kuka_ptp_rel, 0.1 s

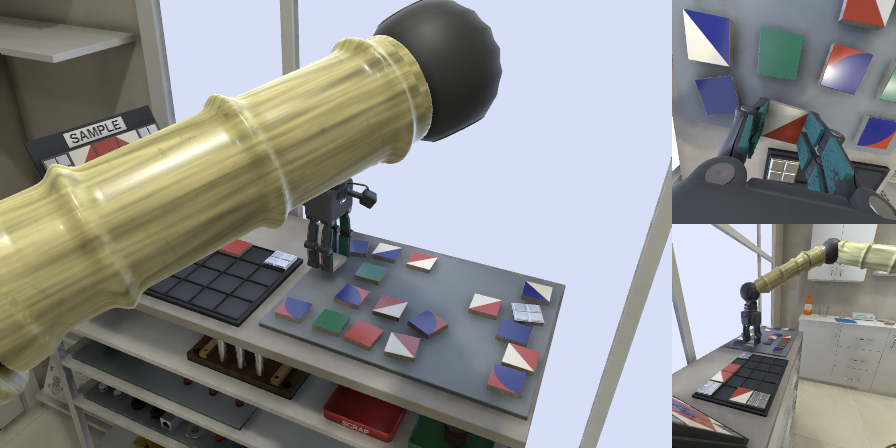R joints 116 49 39 88 -70 -61 -41, 803 -450 48, 0 0 -100, -92 39 0, 48. Torso joints 675. Camera -93 -598 630, 86 13 -50, 15 -99 1

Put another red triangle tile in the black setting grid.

PTP_REL {A1 -0.62, A2 -1.22, A3 1.41, A4 0.51, A5 -0.17, A6 -0.17, A7 1.19}
GRIP(41.7)
SET_torso({t1 -1.1})
